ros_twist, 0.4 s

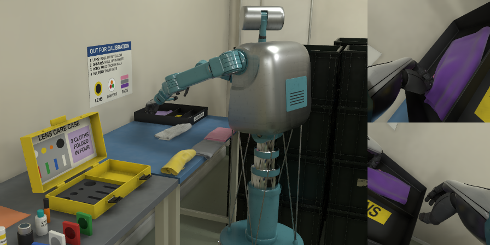R 696 -60 948, 14 4 -99, 95 29 14, 34, tips 15 22 124, 21 71 125, 4 71 125. L 690 190 840, 19 2 -98, -98 -8 -19, 0, tips 13 -48 122, 22 -49 125, 4 -50 124. Base. Camera -1196 1734 1462, 70 -67 -26, -69 -72 1

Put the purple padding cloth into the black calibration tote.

right_twist: {linear: {x: 0.000, y: 0.000, z: 0.000}, angular: {x: 0.00, y: 0.00, z: 0.00}}
right_gripper: {position: 0.033}
right_thumb: {thumb_x: 0.000, thumb_y: 0.000, thumb_z: 0.000}
right_index: {index_x: 0.000, index_y: 0.000, index_z: 0.000}
right_middle: {middle_x: 0.000, middle_y: 0.000, middle_z: 0.000}
left_twist: {linear: {x: -0.006, y: 0.004, z: 0.000}, angular: {x: -0.03, y: 0.34, z: 0.06}}
left_gripper: {position: 0.000}
left_thumb: {thumb_x: -0.004, thumb_y: 0.034, thumb_z: 0.017}
left_index: {index_x: 0.004, index_y: -0.025, index_z: 0.012}
left_middle: {middle_x: -0.001, middle_y: -0.015, middle_z: 0.005}
cmd_vel: {linear: {x: 0.000, y: 0.000}, angular: {z: 0.000}}
